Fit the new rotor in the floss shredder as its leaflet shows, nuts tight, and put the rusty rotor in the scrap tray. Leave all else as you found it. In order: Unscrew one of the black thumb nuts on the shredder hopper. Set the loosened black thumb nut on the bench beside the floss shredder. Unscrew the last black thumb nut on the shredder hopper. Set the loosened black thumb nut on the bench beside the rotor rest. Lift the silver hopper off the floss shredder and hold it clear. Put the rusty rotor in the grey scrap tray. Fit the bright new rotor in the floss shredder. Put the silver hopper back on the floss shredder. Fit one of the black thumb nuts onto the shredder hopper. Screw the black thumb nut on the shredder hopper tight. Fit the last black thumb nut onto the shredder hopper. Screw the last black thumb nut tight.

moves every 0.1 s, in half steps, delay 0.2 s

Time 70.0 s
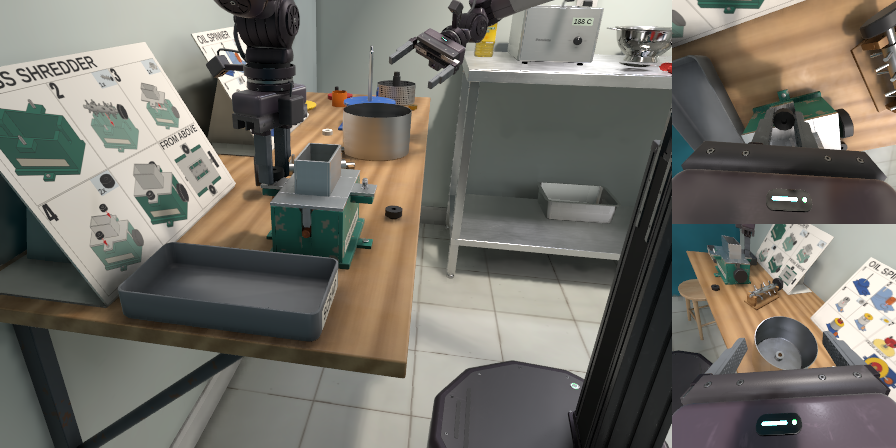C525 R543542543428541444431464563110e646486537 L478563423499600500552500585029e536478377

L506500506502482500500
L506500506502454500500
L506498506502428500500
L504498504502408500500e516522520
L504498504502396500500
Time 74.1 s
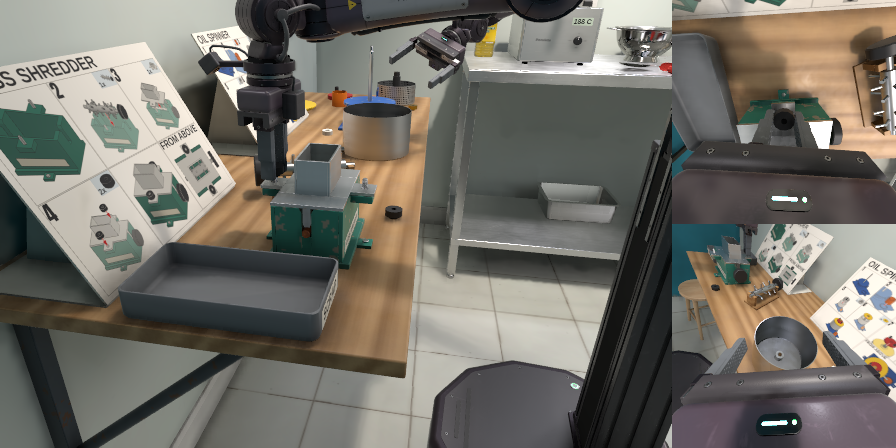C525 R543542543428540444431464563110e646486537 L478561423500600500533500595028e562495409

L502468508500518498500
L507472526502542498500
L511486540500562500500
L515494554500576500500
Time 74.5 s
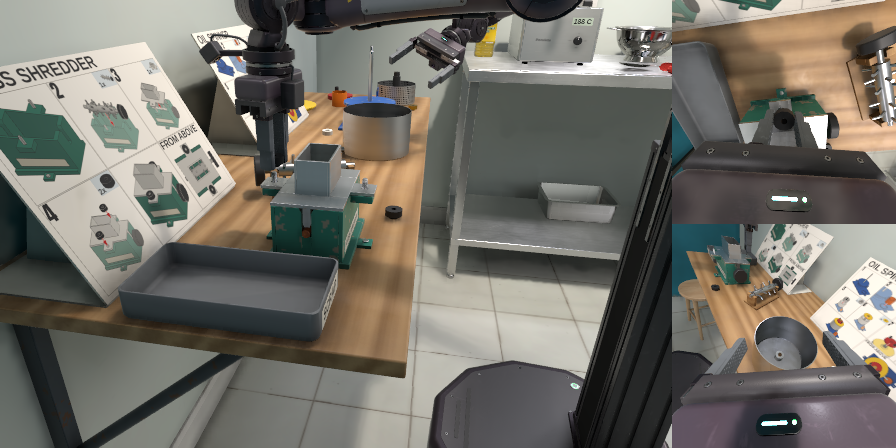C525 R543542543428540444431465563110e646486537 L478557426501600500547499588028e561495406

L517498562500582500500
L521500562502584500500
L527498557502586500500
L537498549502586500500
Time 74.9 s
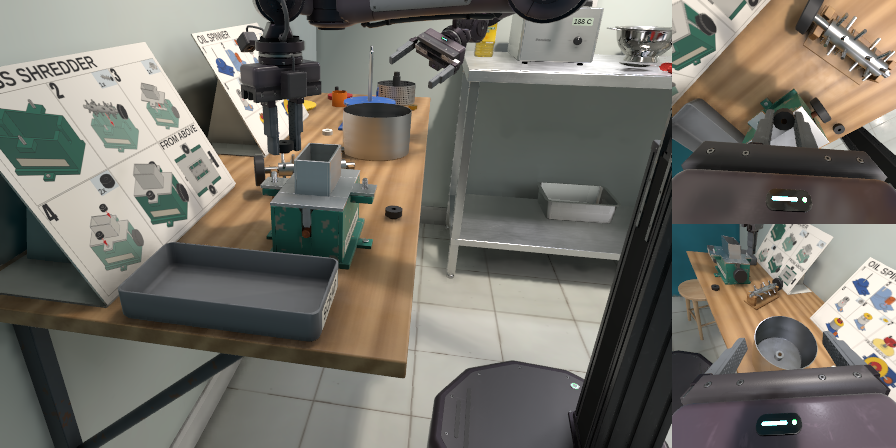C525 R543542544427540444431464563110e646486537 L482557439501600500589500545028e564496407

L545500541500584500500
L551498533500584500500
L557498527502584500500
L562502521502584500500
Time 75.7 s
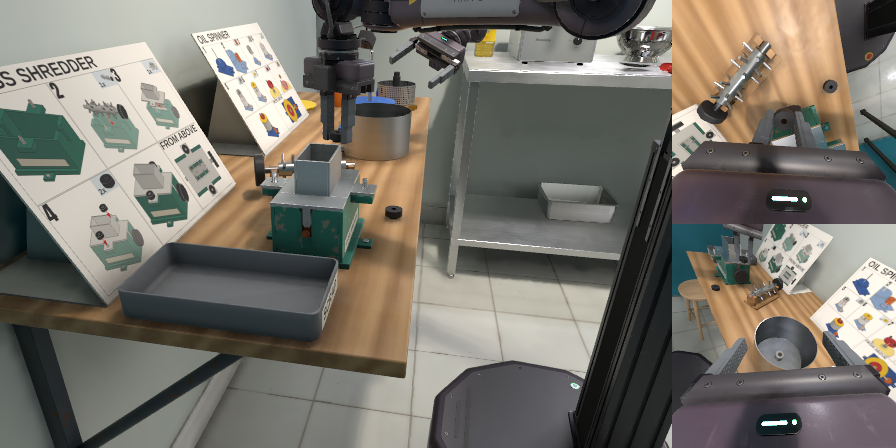C525 R543542543427540444431464563110e646486537 L503557453500600500572500431028e576500401

L546534513500584500500
L542544511500584500500
L538552509500584500500
L534556507500584500500e484500484
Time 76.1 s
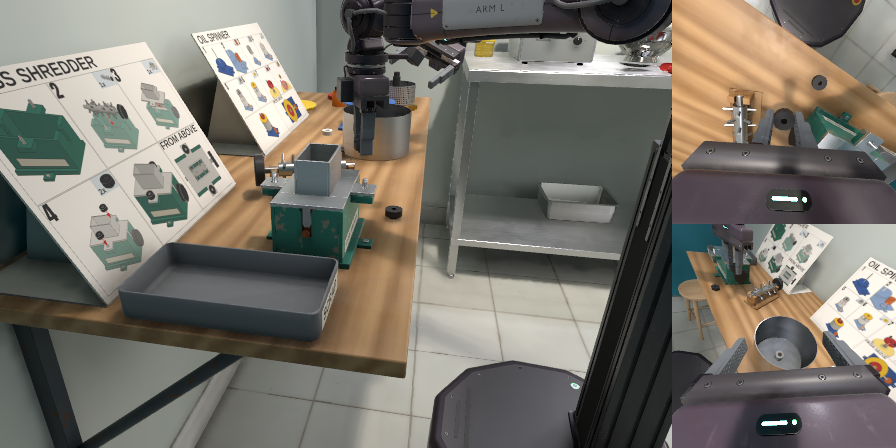C525 R543542543428540444431465563110e646486537 L515565457500600499508499400028e582501397

L530558507500584498500e474498485
L526554505502576498500e470496489
L522546505502562500500e472496491
L514536504502542500500
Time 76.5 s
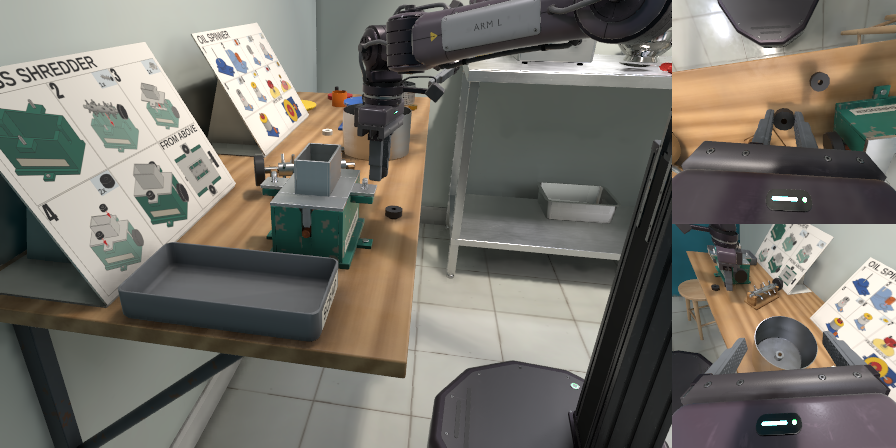C525 R543542543428541444431464563110e646486537 L522578459500600499448499415028e578500393

L510528500500526500500
L506522500500514500500
L502520498500506500500
L500510498
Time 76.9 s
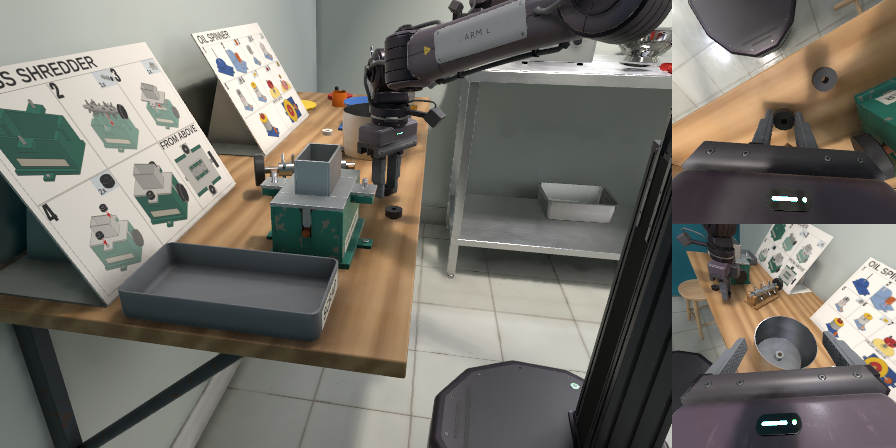C525 R543542543427540444431464563110e646486537 L524585460500600499429499429028e574500393

L500502498
hold
hold
L502498498500500500513
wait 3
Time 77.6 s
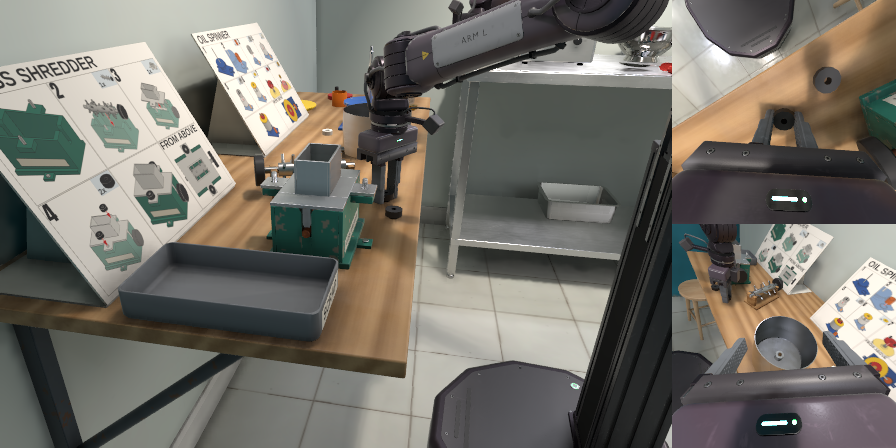C525 R543542543427540444431464563110e646486537 L524587460500600499429499430028e573499393

hold
hold
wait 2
L500482498500500500540
L500462496502500502540
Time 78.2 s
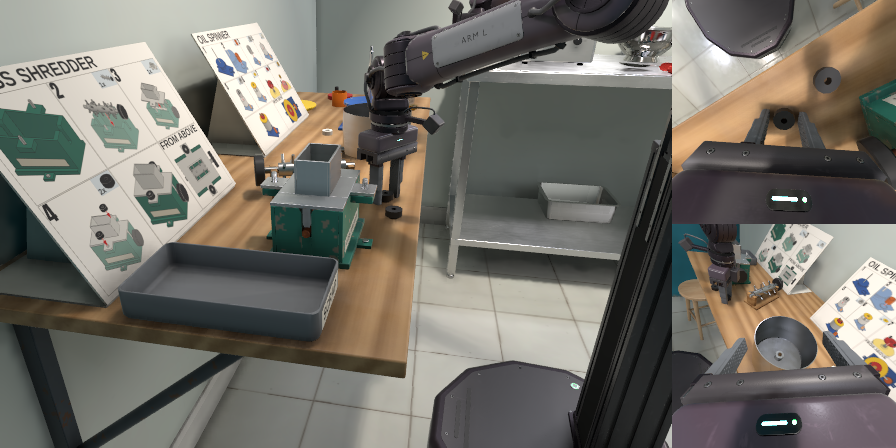C525 R543542543427540444431464563110e646486537 L524587460500600499429499430041e573499393

L494440490506496506540
L490426480508490508540
L483412472512486512540
L479406466514484516540
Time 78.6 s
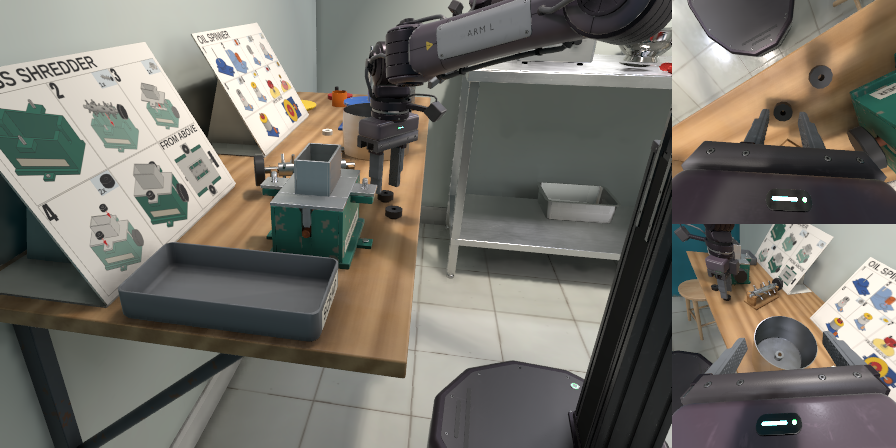C525 R543542544428540444431465563110e646486537 L523579459498600501429500429048e577500390

L473406457516482518533
L467414447516480518500
L458432431512472516500
L452448417506464514500
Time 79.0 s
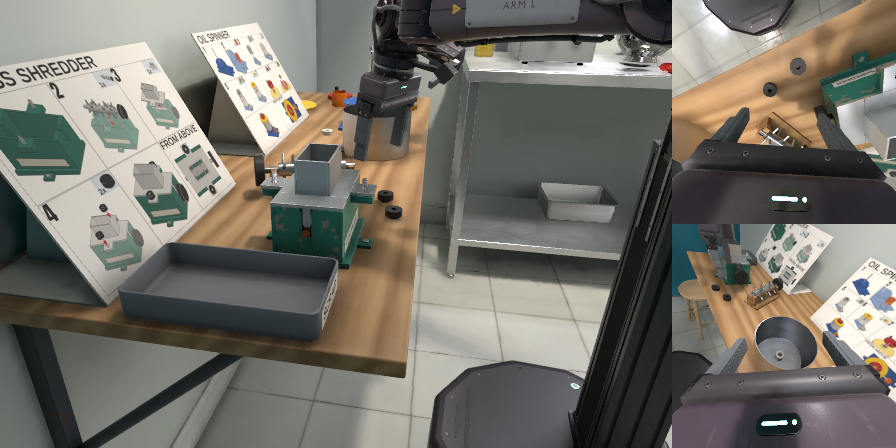C525 R543542543427540444431464563110e646486537 L517557451485598513440501420110e591500382

L448468407502462510500
L448482405502462510500
L450494413502464510500
L456502425502470508500
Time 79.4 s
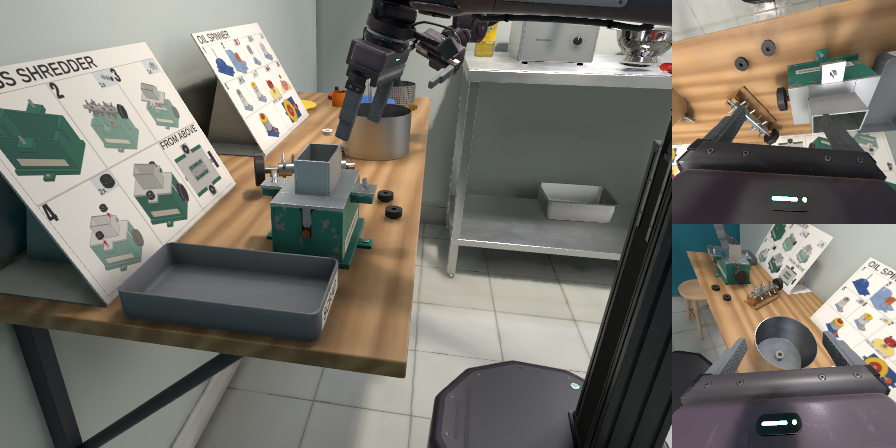C525 R543542543428540444431464563110e646486537 L507547433472595511463500407110e596499378

L465520451502480504500
L473534475500492502500e471496477
L480542492
L482546498
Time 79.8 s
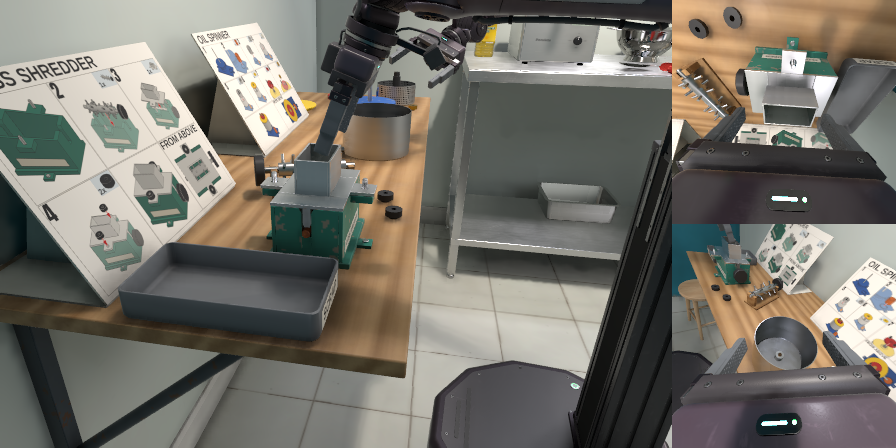C525 R543542543427540444431464563110e646486537 L497550420466594507481501402110e594498374

L486542500
L492532500
L496516500
L500504500
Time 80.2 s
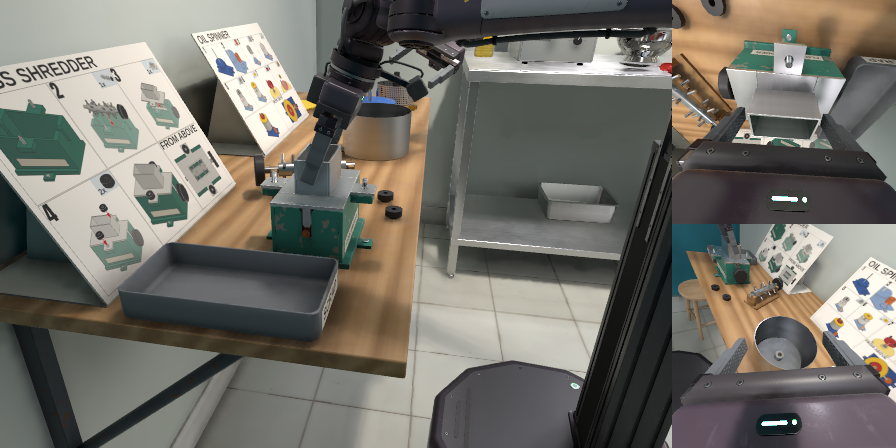C525 R543542543428541444431464563110e646486537 L493559419466594507481500402110e588497371

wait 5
L502498498500500500464
hold
hold
L502500498
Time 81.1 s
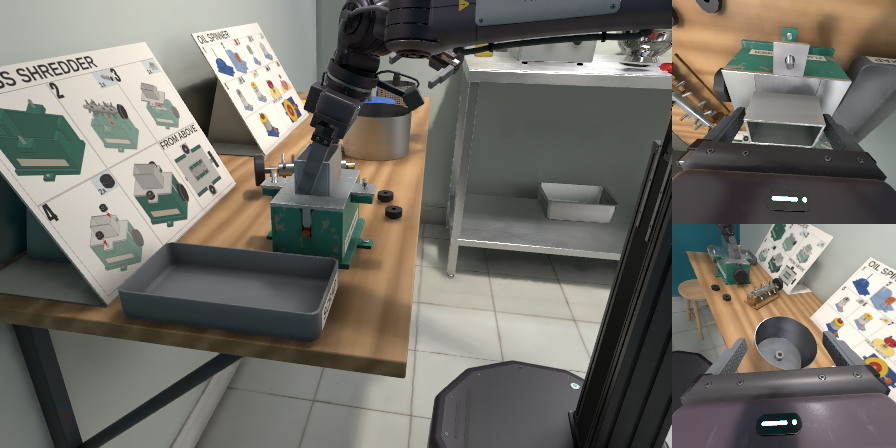C525 R543542543427540444431464563110e646486537 L493561420466594507481500402110e588497371

hold
hold
hold
hold
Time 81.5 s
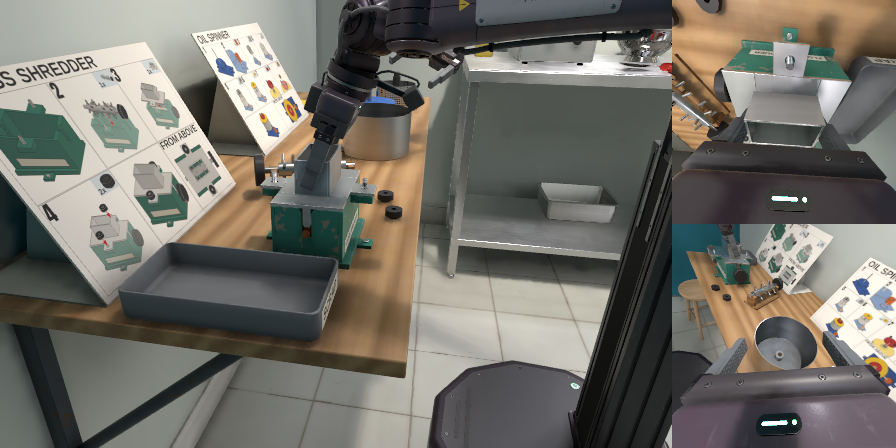C525 R543542543428540444431464563110e646486537 L493561420466594507481500402086e588497371

L502492498
L502476498
L500460498
L502454498
L502446498
L502440498
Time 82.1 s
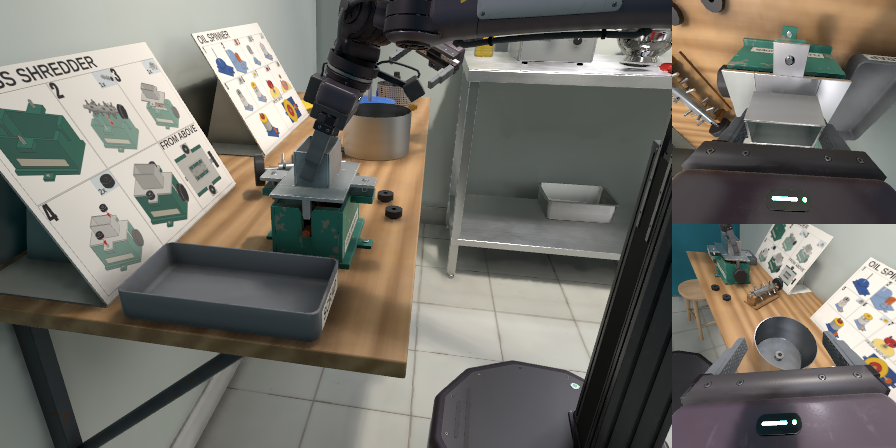C525 R543542543428541444431464563110e646486537 L493556419466594507481500402086e589498372

L504430500502500502500
L508422498502500506500
L512426496502500508500
L510444496502498506500
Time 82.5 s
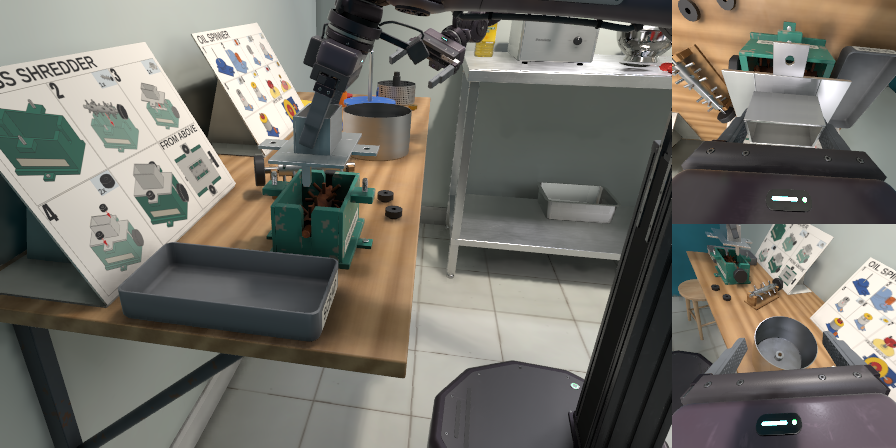C525 R543542543428541444431465563110e646486537 L493542420465593507481501402086e594500382

L508468496500498504500
L504486496
hold
L500498498
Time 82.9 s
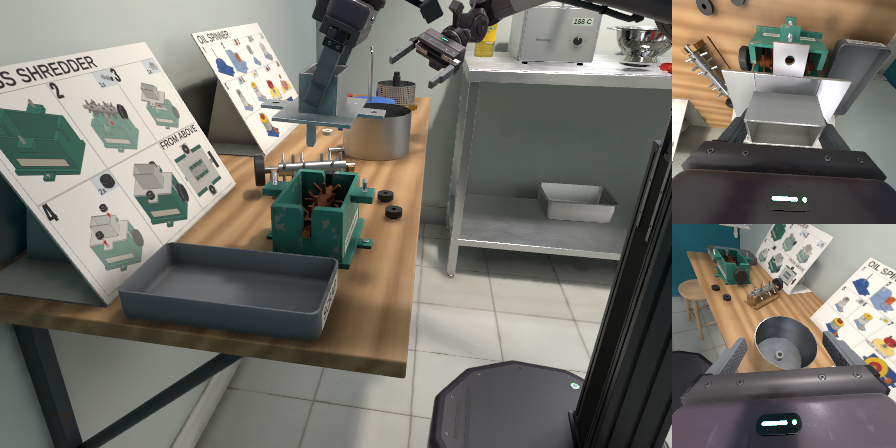C525 R543542543427540444431464564110e646486537 L495532419461592507481500402086e597500385

hold
hold
hold
B500504507
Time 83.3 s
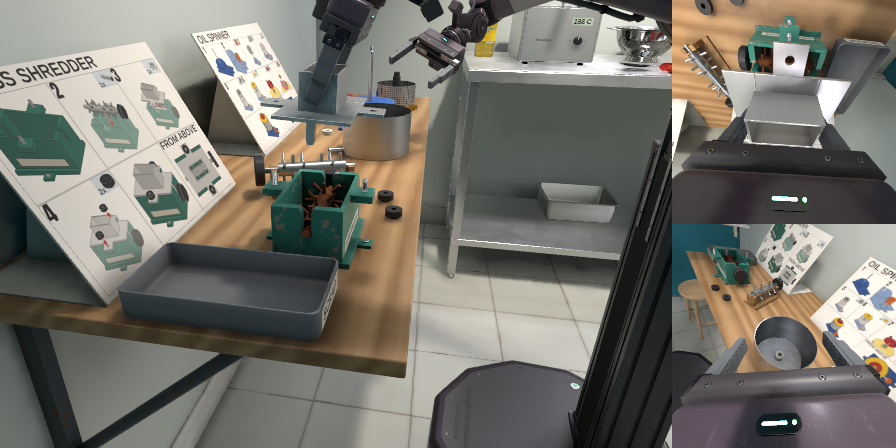C525 R543542543428541444431465563110e646486537 L495532419462592508481500402086e597500385

B500511520
B501519535
B501525548
B501531559
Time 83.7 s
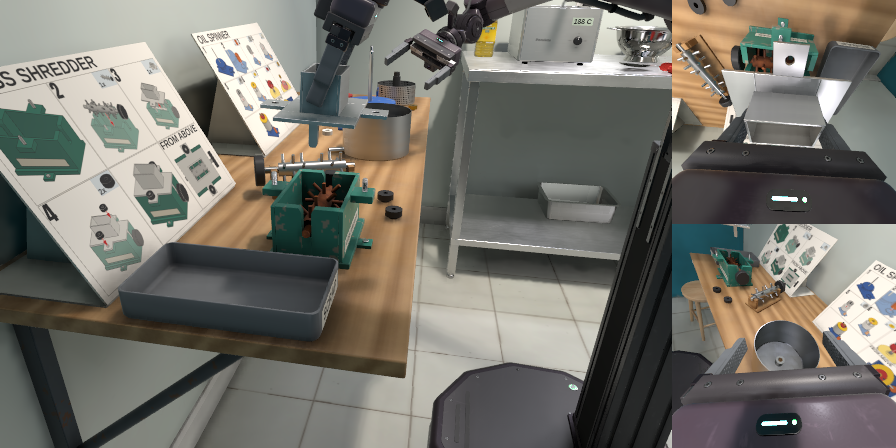C525 R539542538430540441429465561110e643486536 L496531412461592505485500401086e598500383

B500535566
B500537571
B500537572
B500537571
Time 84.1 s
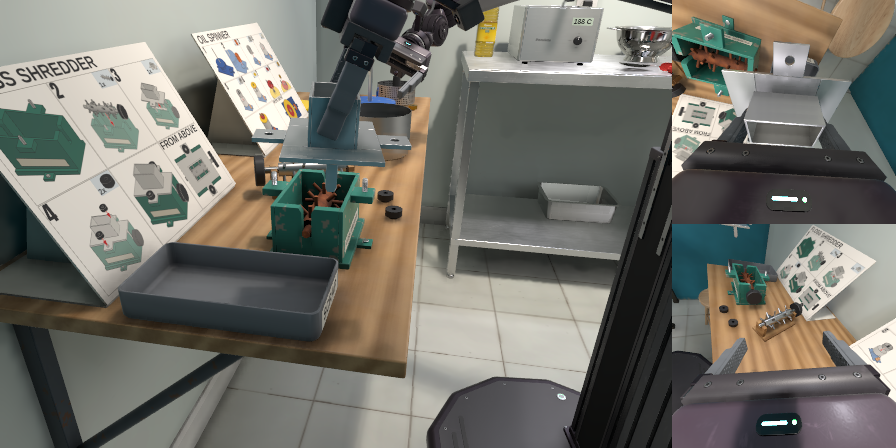C525 R516542502444541428418465544110e618486522 L500532370461592498506500400086e608500363

B500535566
B500530558
B500525548
B500519536
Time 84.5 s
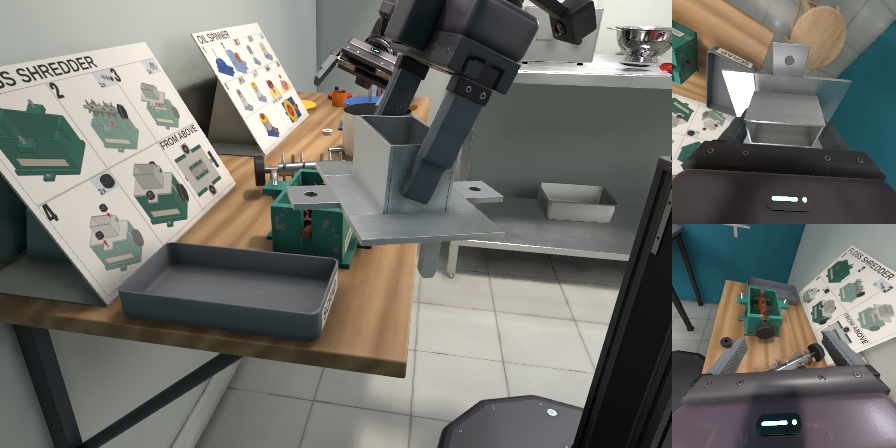C525 R503542465459541418410464527110e598486506 L514532332462592490526500404086e621500347

B500511522
B500504508
hold
hold
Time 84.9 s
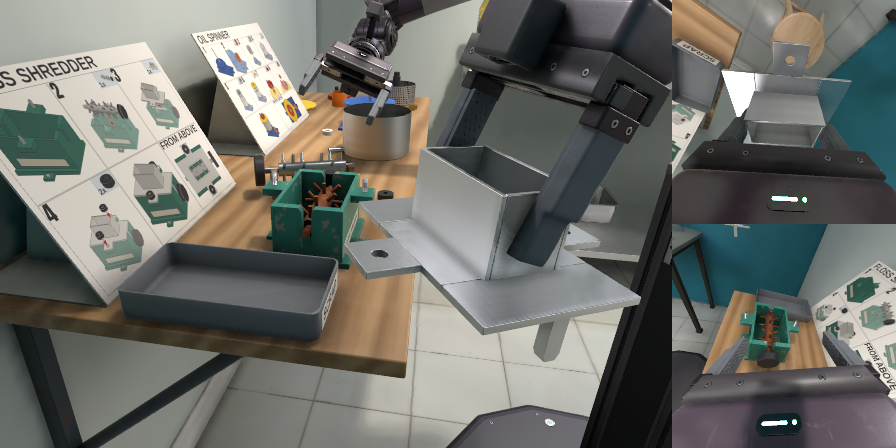C525 R500542451466541415409464520110e592486498 L522532319463592487533501406086e626500342

hold
hold
hold
hold
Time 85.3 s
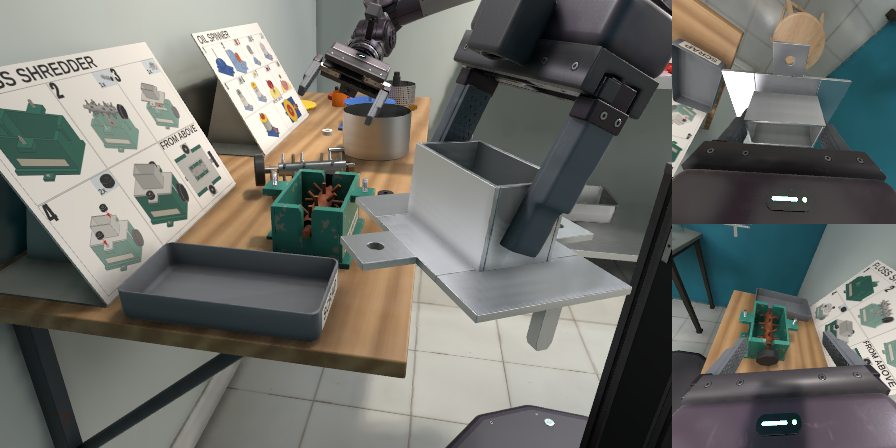C525 R500542452466540415409465520110e592486499 L521532321463592487533500406086e626500342

hold
hold
hold
R500502496502500501500
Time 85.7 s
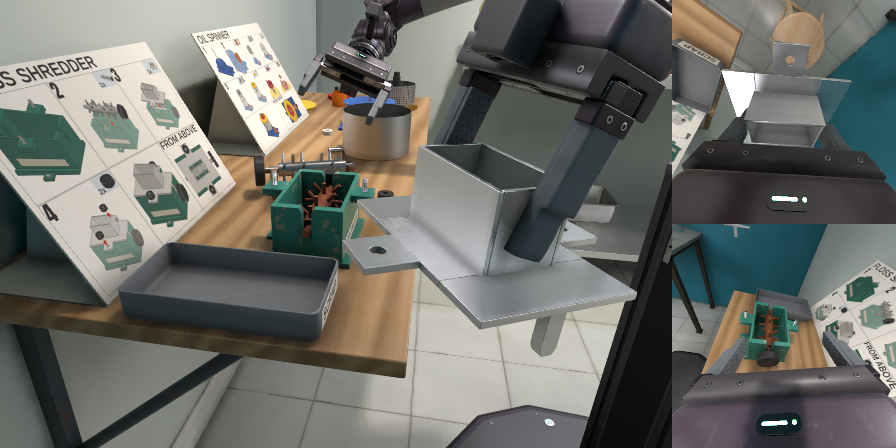C525 R500542452466541415409464520110e592486498 L521532320463592487533500406086e626500342

R496508491507500504500
R491514484512502507500
R482522479518502508500
R476528473524502511500
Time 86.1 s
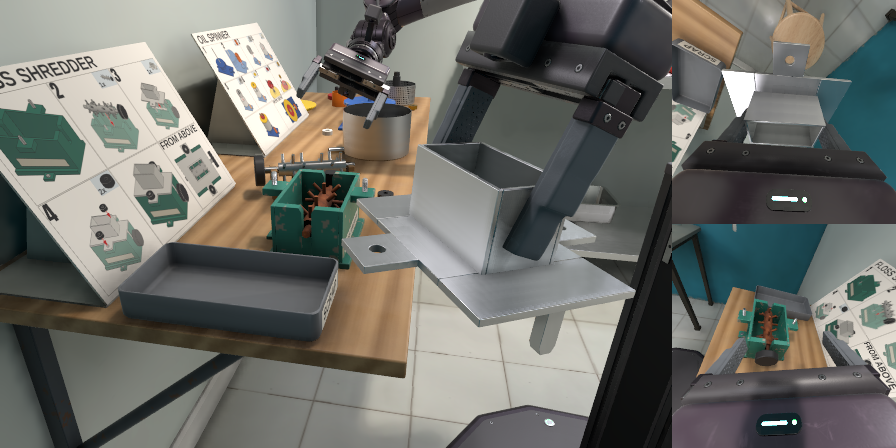C525 R499544450464544418410461519110e592487497 L521532320463592487533500406086e626500342

R467528468530504512500e500518470
R461526467533508514500e502522464
R458522465534510512500e502522463
R457516467537512511500e502522460
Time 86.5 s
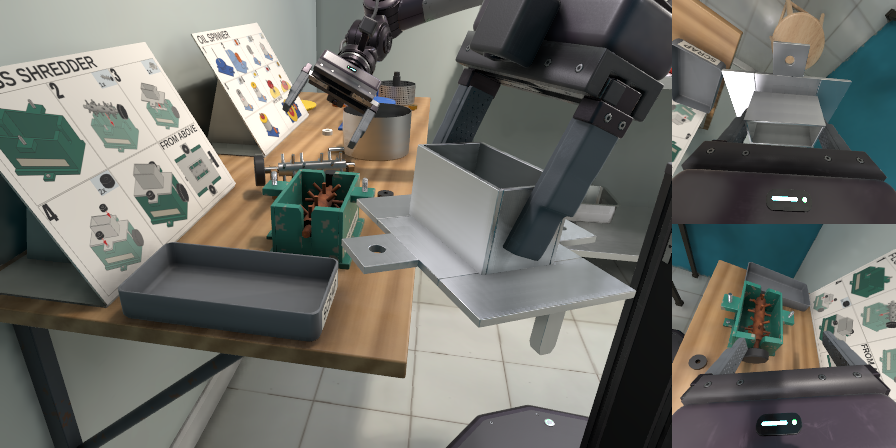C525 R491550444457557429414450512110e592491492 L521532320463592487533500406086e626500342

R456506469538516510500e501522457
R460494469536518506500e500520454
R466484470534520501500e499518449
R477474471531522497500e497518448
